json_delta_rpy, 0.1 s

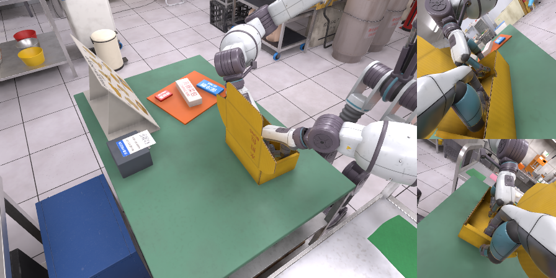R 603 -136 46, 0 -11 -99, 8 99 -11, 7, tips 24 36 152, 30 63 151, 7 65 150. L 607 -19 21, 23 -13 -96, -32 92 -20, 0, tips 29 -52 101, 27 -55 152, 8 -55 93. Base. Camera 1068 398 731, -35 -60 -72, -86 52 -1

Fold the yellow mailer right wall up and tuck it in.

{"right": {"position": {"x": 0.3, "y": -0.3, "z": -0.3}, "rotation": {"roll": -0.2, "pitch": 0.0, "yaw": -0.1}, "grip": 0.00}, "left": {"index": {"index_x": -0.5, "index_y": -1.2, "index_z": 0.1}}}
